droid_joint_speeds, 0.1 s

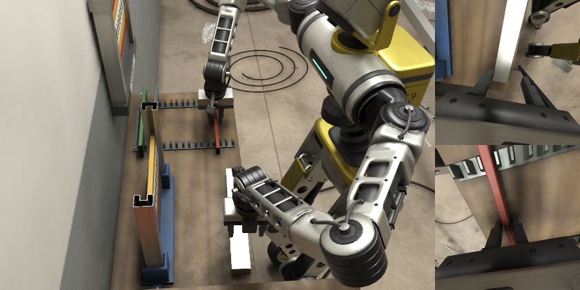R joints 76 76 -123 122 -125 59 -19, 263 -340 760, -2 -9 -100, 98 -20 0, 23. L joints 94 50 -120 126 79 -61 154, 320 161 857, -3 -12 -99, -97 23 0, 61. Torso joints 424. Base. Camera 548 744 1790, -18 -67 -72, -97 26 0

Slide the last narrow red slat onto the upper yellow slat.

[0.00, 0.00, 0.00, -0.01, 0.00, -0.01, -0.01, 0.79, 0.00, 0.00, 0.00, 0.00, 0.00, 0.00, 0.00, 0.45, 0.000, 0.000, 0.000, 0.00]
